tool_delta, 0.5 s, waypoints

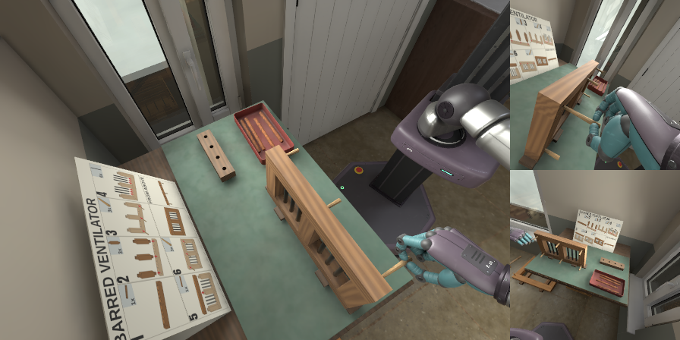R 247 508 106, -37 92 15, -50 -34 80, 0, tips 18 35 106, 19 54 108, 7 44 65, -10 42 57, -22 41 52. Base. Camera 707, -5 85 53, 100 6 0

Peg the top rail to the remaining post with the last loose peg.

R506501501500500500500t500503499i501496498m500500500r500500500l500500500 B500500500
